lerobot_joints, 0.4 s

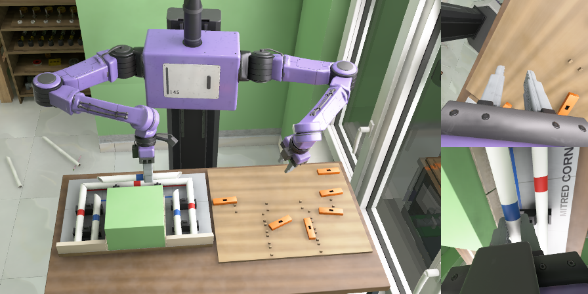R joints 96 53 82 131 45 95 -45, 434 -130 110, 31 4 -95, -94 -10 -31, 21. L joints 111 83 69 117 -31 -118 15, 374 333 128, -26 -17 -95, 82 48 -31, 33. Torso joints 700. Base. Camera 1578 57 1349, -72 3 -69, 0 100 4
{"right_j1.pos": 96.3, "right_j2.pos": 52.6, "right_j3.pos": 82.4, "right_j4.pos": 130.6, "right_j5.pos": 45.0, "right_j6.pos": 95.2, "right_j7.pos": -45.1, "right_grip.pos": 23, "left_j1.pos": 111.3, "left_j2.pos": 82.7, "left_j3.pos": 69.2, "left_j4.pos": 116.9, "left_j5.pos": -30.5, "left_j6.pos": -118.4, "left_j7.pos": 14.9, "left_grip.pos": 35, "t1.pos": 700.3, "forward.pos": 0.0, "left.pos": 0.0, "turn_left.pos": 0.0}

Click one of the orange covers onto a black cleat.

{"right_j1.pos": 93.1, "right_j2.pos": 54.0, "right_j3.pos": 79.4, "right_j4.pos": 128.7, "right_j5.pos": 42.1, "right_j6.pos": 90.4, "right_j7.pos": -45.0, "right_grip.pos": 0, "left_j1.pos": 111.9, "left_j2.pos": 110.7, "left_j3.pos": 68.4, "left_j4.pos": 125.1, "left_j5.pos": -52.0, "left_j6.pos": -121.3, "left_j7.pos": -17.7, "left_grip.pos": 35, "t1.pos": 699.6, "forward.pos": 0.0, "left.pos": 0.0, "turn_left.pos": 0.0}
